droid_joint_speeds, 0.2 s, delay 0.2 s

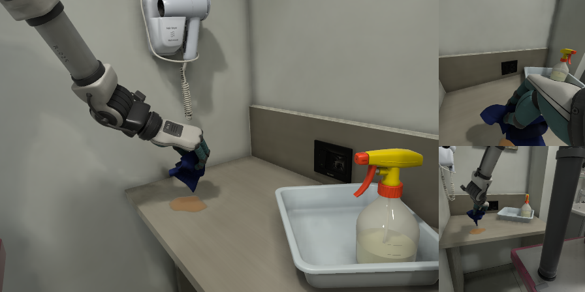R joints -66 43 -16 105 102 -37 -2, 777 344 116, 43 33 -84, 71 -70 9, 8, tips 15 27 125, 22 50 125, 4 52 127, -13 50 120. Camera 464 -327 362, 47 84 -29, 86 -51 -8

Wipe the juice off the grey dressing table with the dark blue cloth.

[-0.01, 0.00, 0.00, 0.01, 0.01, -0.01, 0.01, 0.99, 0.000, 0.000, 0.000, 0.000, 0.000, 0.000, 0.000, 0.000, 0.000, 0.000, 0.000, 0.000]
